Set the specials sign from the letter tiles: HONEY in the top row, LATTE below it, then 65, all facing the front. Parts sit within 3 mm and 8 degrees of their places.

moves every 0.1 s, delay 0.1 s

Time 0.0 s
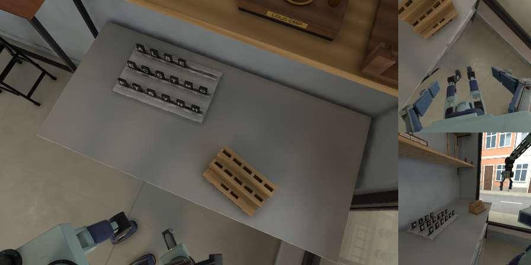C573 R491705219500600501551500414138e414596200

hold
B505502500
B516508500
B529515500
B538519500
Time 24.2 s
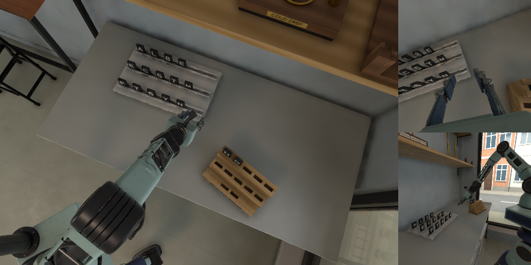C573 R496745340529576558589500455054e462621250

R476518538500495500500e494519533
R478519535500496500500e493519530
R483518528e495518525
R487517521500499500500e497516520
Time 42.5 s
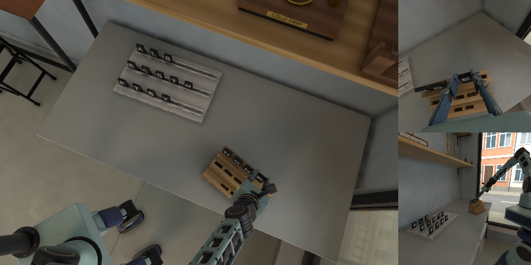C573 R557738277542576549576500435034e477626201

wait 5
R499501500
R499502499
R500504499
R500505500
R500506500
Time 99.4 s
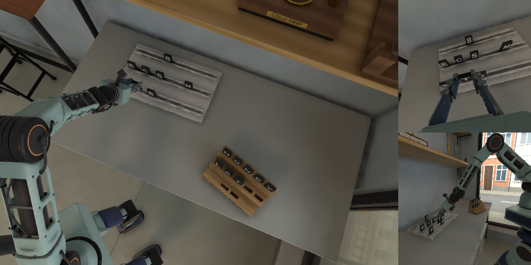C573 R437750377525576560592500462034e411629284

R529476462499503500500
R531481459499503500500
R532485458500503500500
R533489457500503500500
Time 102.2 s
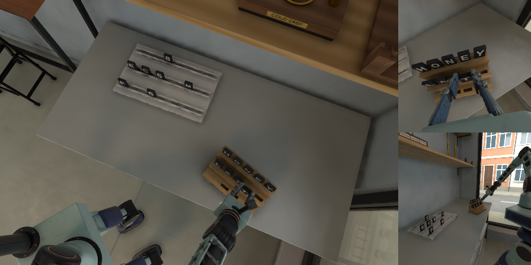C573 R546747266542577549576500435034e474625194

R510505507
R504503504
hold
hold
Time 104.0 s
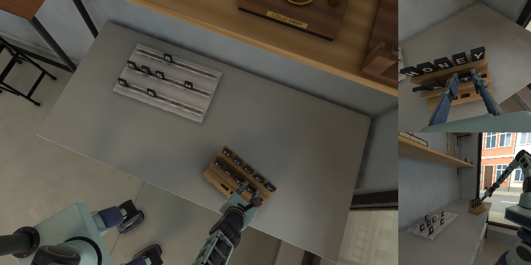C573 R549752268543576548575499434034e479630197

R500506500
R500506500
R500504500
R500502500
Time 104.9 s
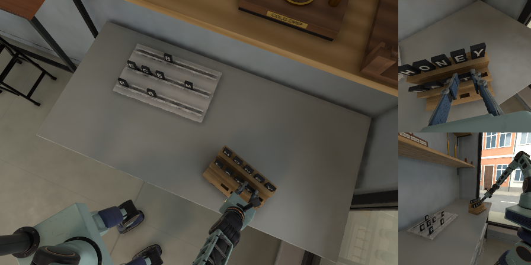C573 R549755268543576548575499434035e480632198

hold
hold
hold
R498496497
R494492495
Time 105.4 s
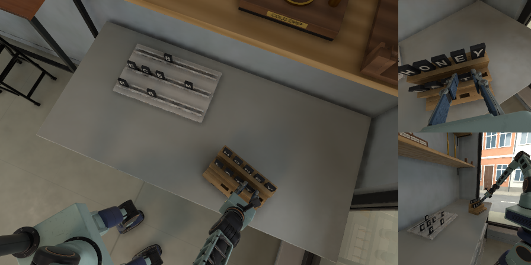C573 R549754268543576548575499434038e480631198

R491488496
R487488501500499500515
R479490513
R471493525500499501500
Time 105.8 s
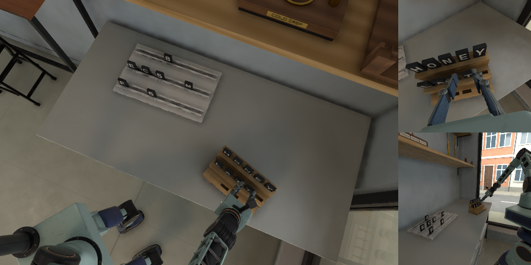C573 R544750268543576548576499435045e476627196

R465495535500498501500
R463497538500498500500
R463498540500498500500
R463498542500497500500
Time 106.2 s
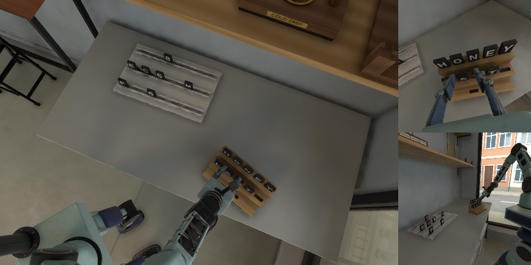C573 R529748283541576550577500437053e471619212

R463499542500497500500
R463499541499497500500
R463500542499497500500
R464500542500497500500
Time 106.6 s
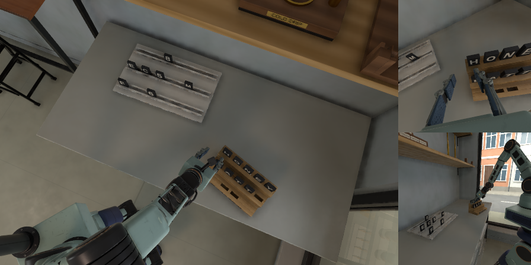C573 R513747301539576551580499440053e464616231

R465501543500497500500
R464501543500496500500
R464501543500496500500
R464501542500497500500
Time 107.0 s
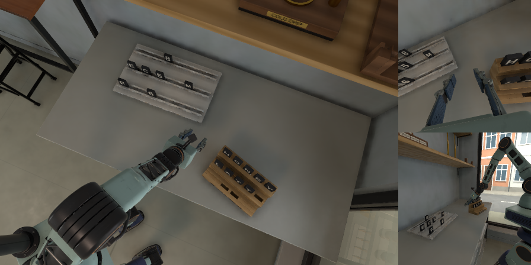C573 R498747320536576554583500444053e456615247

R464502543500497500500
R465502544500496500500
R465502543500496500500
R465502543500496500500
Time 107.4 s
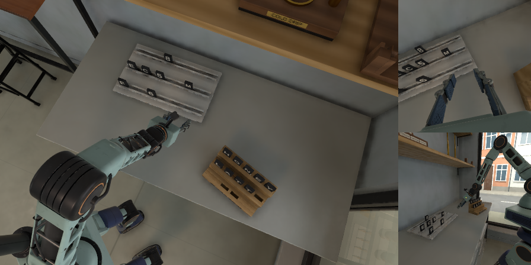C573 R483748339533576555586500449054e446617260

R464503543500496500500
R465503543500497500500
R466503543501497500500
R465503544501497500500
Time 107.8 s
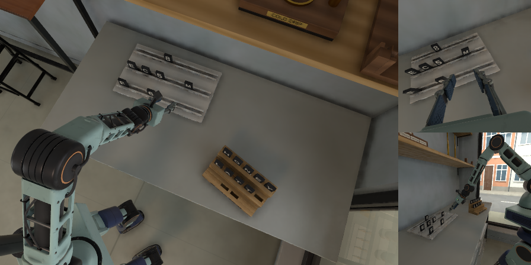C573 R467749359530576557588500453053e433621273

R466504542500497500500
R465504543500497500500
R465505544500497500500
R466505544500497499500
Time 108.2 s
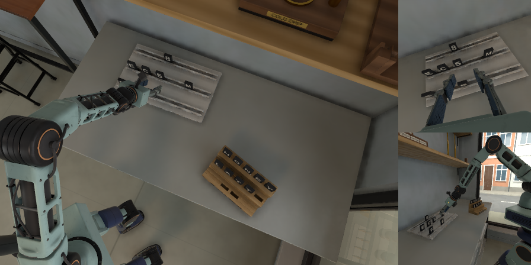C573 R452751378527577558591500457054e418628283

R466506543501497499500
R466506542
R468508542501498500500
R468508541
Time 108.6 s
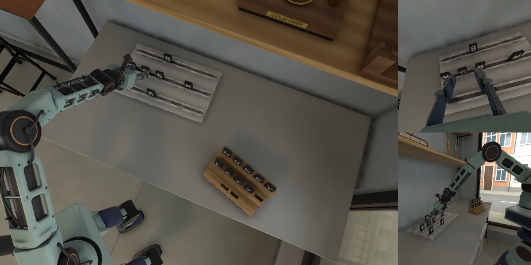C573 R437754397525577559592500461054e398641292

R475510534
R480510526501499500500
R489509516
R495508508
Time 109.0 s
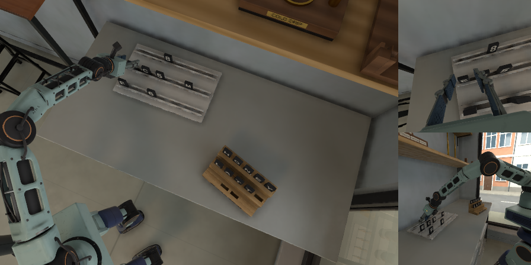C573 R426758410523577560593500463053e386658297

R498505503
R500503501
hold
hold
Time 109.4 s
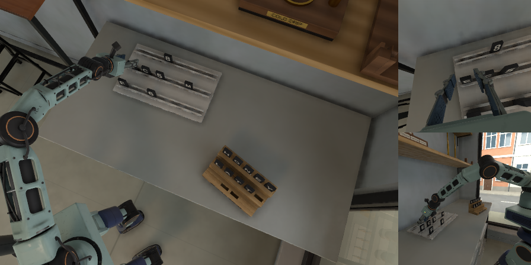C573 R425760411523576560593501463053e385662298

R501500500
hold
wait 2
R499503499
R498507499
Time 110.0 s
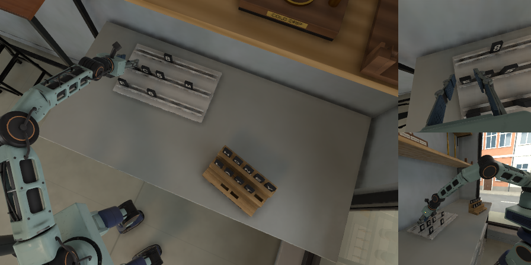C573 R426760411523576560593501463053e385662298

R498512499
R499514500
R500512500
R499507500
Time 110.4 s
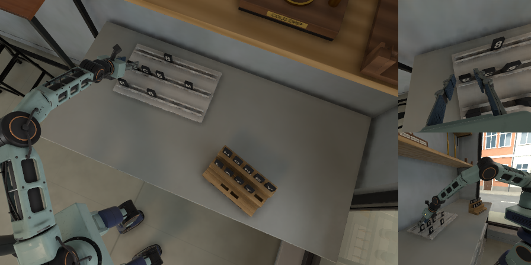C573 R425765411524576560593501463053e385664298

hold
R500501500
R501500500500500500472
hold
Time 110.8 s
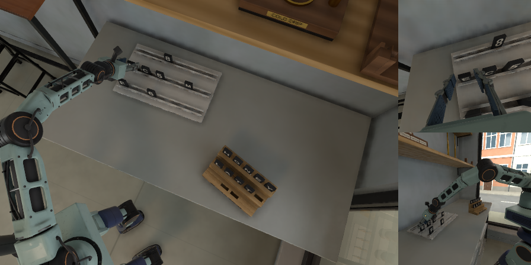C573 R425767411523576560593501463053e385665299

R500500500
hold
hold
hold
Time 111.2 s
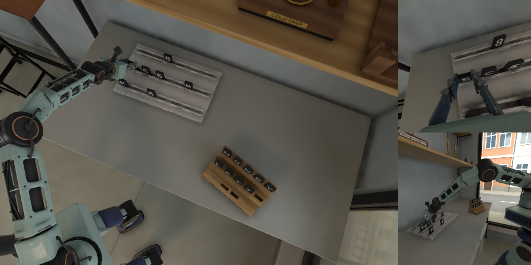C573 R425767411523576560593501463035e385665299

hold
hold
R500494500
R500486500
R500475499
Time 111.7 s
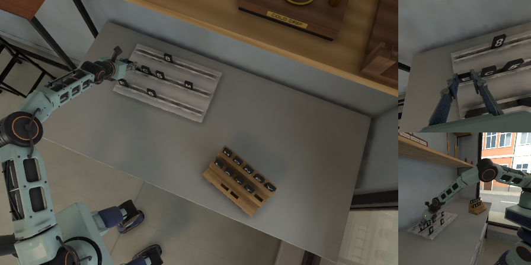C573 R425766411524576560593501463034e385665298

R502467497
R509464487499501499500
R516466476499502500500
R523473466500502500500
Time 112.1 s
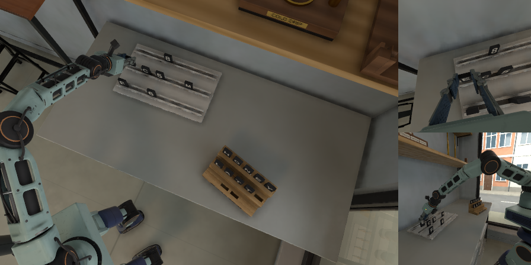C573 R427753409524576560593500463034e385654295

R528478459500502500500
R530484456499502500500
R531487456499502500500
R531490455499502500500
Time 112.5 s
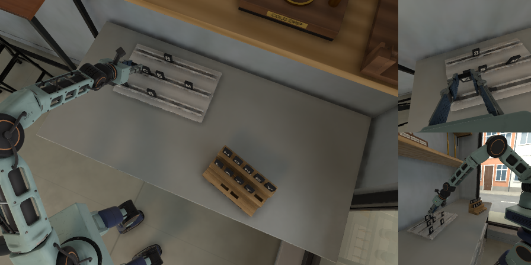C573 R438743392526576560592500460034e394634287

R532492454499503501500
R532493454499503501500
R532494455499503500500
R532495454499503500500e539479473
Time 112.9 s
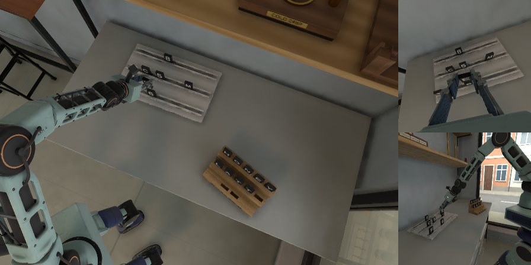C573 R451739373528576559590501456034e410620276

R532497454499503500500e540482472
R533497455500503500500e535486472
R533498456500503501500
R533499456500503501500
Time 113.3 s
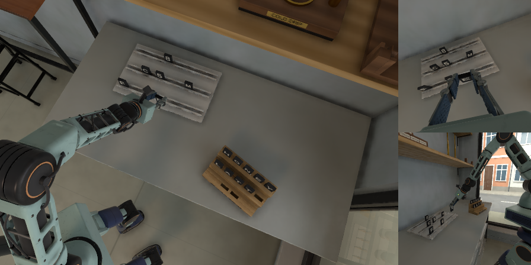C573 R465737353531576557588500452034e426612264

R534499455499503500500
R534499456499503500500
R533500456500503500500
R533501456500503500500
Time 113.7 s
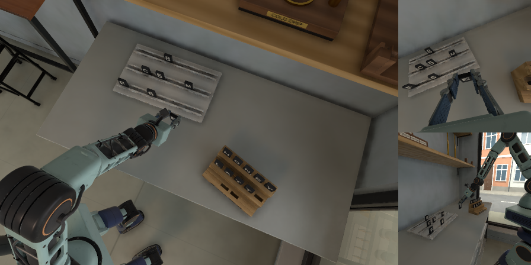C573 R480736333534576555586500448034e438608251

R534501456500504500500
R534502457500504501500
R535502458500503501500
R536503457500503500500
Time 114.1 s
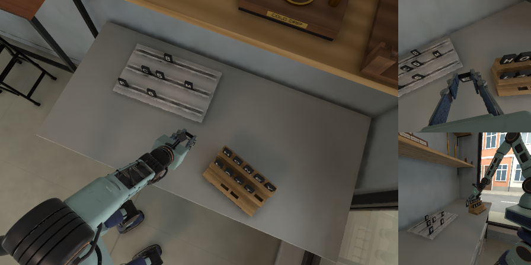C573 R494736314536576554583500444034e447607238

R536503457500503500500
R536503458500503500500
R537503458500503500500
R538505459500503500500
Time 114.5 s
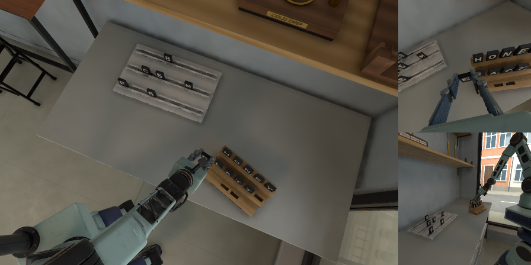C573 R510738295538576552581500441034e456608223

R538505460500503500500
R539505461
R540506461500502499500
R542508463500503499500
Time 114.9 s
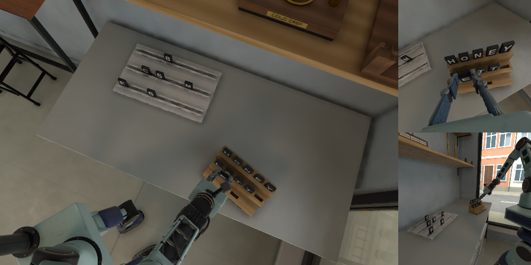C573 R526740277540576551578500438034e464614205

R542509466
R543510471500502500500
R544511476500502500500
R539512487
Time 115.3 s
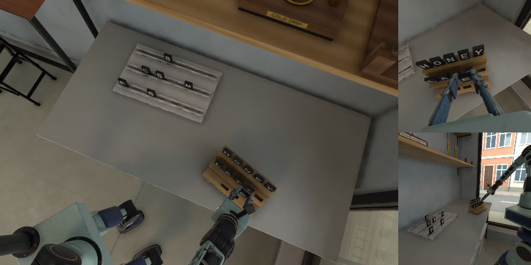C573 R544744262542576549576500436034e472626187

R531512497500501499500
R520509504
R511505506
R505502504
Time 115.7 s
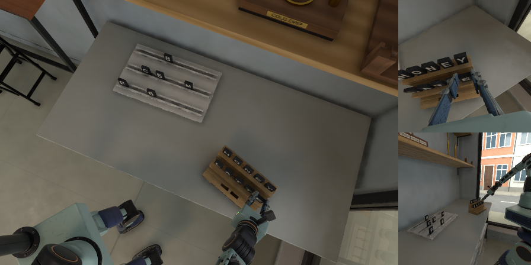C573 R558749259542576549576500435034e479638181

R501502502
hold
hold
hold
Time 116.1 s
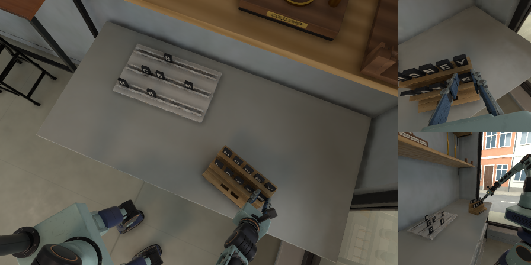C573 R559750260543576549575500434034e480638183

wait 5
R499501499
R499502499
R499503499
R500505500
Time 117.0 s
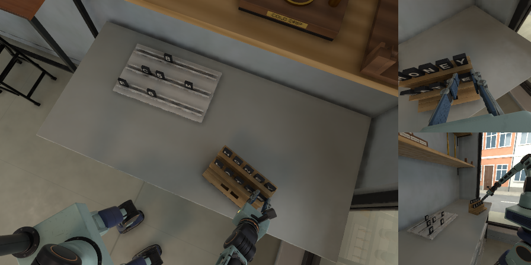C573 R559750260543576549575500434034e480638183

R500506500
R500506500
R500506500
R500505500
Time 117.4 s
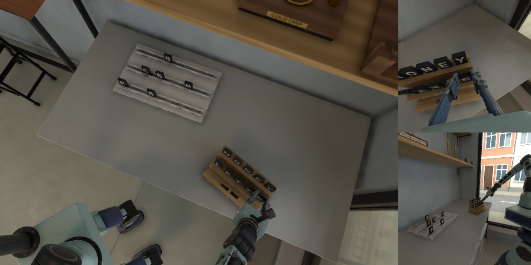C573 R559752260543576549575500434034e481639183

R500505500
R500504500
R500503500
hold
